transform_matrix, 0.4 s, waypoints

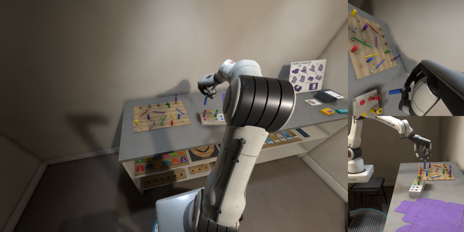R 680 -262 1016, 17 -31 -94, 91 42 3, 3, tips 24 48 154, 26 79 157, 9 64 89, -14 60 80, -31 59 72. Base. Camera 21 136 1519, 70 -17 -69, -24 -97 0
matrix: -0.382 0.909 0.167 0.680 0.857 0.416 -0.305 -0.262 -0.347 0.027 -0.937 1.016; gripper: 0.003; thumb: 0.024 0.048 0.154; index: 0.026 0.079 0.157; middle: 0.009 0.064 0.089; ring: -0.014 0.060 0.080; little: -0.031 0.059 0.072
base: 0.000 0.000 0.000

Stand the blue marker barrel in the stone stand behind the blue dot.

matrix: -0.343 0.928 0.149 0.636 0.873 0.373 -0.314 -0.354 -0.346 0.022 -0.938 1.016; gripper: 0.000; thumb: 0.025 0.053 0.152; index: 0.027 0.074 0.154; ring: -0.014 0.061 0.079; little: -0.030 0.059 0.072
